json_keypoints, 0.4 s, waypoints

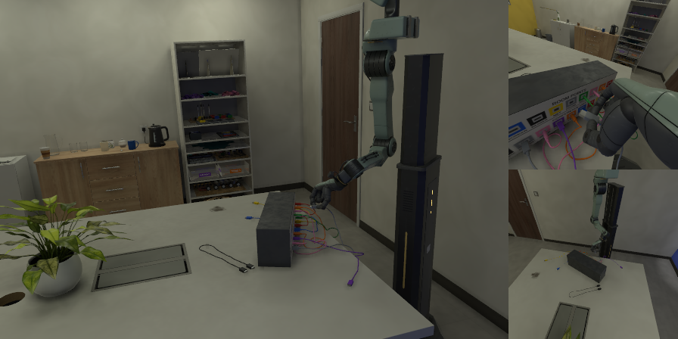R 239 290 927, 19 38 -91, 90 -45 0, 2, tips 24 39 129, 25 68 131, 8 54 76, -14 52 67. Base. Camera -638 1734 1574, 63 -73 -26, -77 -64 -5
{"arm": {"points": [216.4, 244.8, 1035.7, 229.1, 295.5, 927.1, 249.2, 285.5, 927.1], "thumb": [23.9, 39.4, 128.9], "index": [25.5, 68.0, 131.4], "middle": [7.9, 54.0, 75.7], "ring": [-13.5, 51.7, 67.3]}, "base": [0.0, 0.0, 0.000]}

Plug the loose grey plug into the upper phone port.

{"arm": {"points": [223.4, 256.9, 1005.6, 249.6, 299.4, 896.1, 264.3, 285.9, 896.2], "thumb": [26.0, 51.4, 122.9], "index": [27.2, 55.9, 124.3], "middle": [7.9, 54.1, 76.4], "ring": [-13.5, 51.9, 68.1]}}
